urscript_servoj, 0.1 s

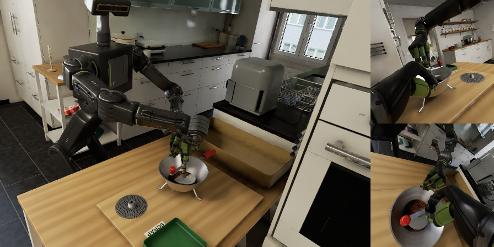R joints 85 33 -85 42 122 -96 -101, 557 -254 977, -1 0 -100, -38 93 0, 23, tips 14 28 124, 24 65 125, 6 67 125, -10 43 56, -22 42 51. L joints 53 15 -79 86 26 -10 53, 481 -186 931, 7 -72 -69, -62 51 -59, 0, tips 15 -43 123, 23 -50 125, 6 -53 124, -10 -43 56, -22 -42 51. Torso joints 451. Base. Camera 766 -1016 1527, -25 86 -45, 94 33 10
servoj([1.4783, 0.5685, -1.4888, 0.7385, 2.1258, -1.6782, -1.7626]) # right
rq_move(194) # right
set_thumb([0.014, 0.028, 0.124]) # right
set_index([0.024, 0.065, 0.125]) # right
set_middle([0.006, 0.067, 0.125]) # right
set_ring([-0.010, 0.043, 0.056]) # right
set_little([-0.022, 0.042, 0.051]) # right
servoj([0.9212, 0.2593, -1.3861, 1.5027, 0.4596, -0.1708, 0.9329]) # left
rq_move(255) # left
set_thumb([0.015, -0.043, 0.123]) # left
set_index([0.023, -0.050, 0.125]) # left
set_middle([0.006, -0.053, 0.124]) # left
set_ring([-0.010, -0.043, 0.056]) # left
set_little([-0.022, -0.042, 0.051]) # left
set_torso([0.451])
set_base([0.000, 0.000, 0.0000])

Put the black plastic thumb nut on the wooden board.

servoj([1.4837, 0.5570, -1.4952, 0.7224, 2.1202, -1.6869, -1.7672]) # right
rq_move(233) # right
set_thumb([0.016, 0.046, 0.118]) # right
set_index([0.023, 0.057, 0.122]) # right
set_middle([0.006, 0.058, 0.122]) # right
set_ring([-0.010, 0.042, 0.056]) # right
servoj([0.9190, 0.2576, -1.3856, 1.4996, 0.4576, -0.1787, 0.9320]) # left
set_thumb([0.017, -0.071, 0.108]) # left
set_index([0.021, -0.042, 0.121]) # left
set_middle([0.004, -0.032, 0.109]) # left
set_ring([-0.011, -0.043, 0.056]) # left
set_little([-0.021, -0.041, 0.052]) # left
set_base([0.000, 0.000, 0.0002])
